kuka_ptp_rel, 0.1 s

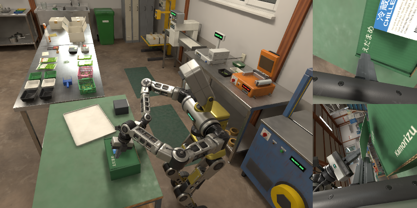R joints 97 44 -118 121 150 37 -144, 504 -22 994, 73 68 -10, -14 0 -99, 0. L joints 95 18 -81 70 -105 90 -38, 596 88 1007, 34 0 -94, -94 -1 -34, 0. Torso joints 360. Base. Camera 664 817 1880, -29 -76 -58, -94 33 5

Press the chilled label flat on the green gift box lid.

R: PTP_REL {A1 -1.75, A2 -0.13, A3 0.12, A4 -0.70, A5 -1.95, A6 0.23, A7 0.65}
R: GRIP(0.3)
L: PTP_REL {A1 0.13, A2 -1.73, A3 -0.14, A4 -1.45, A5 -0.13, A6 -0.03, A7 0.29}
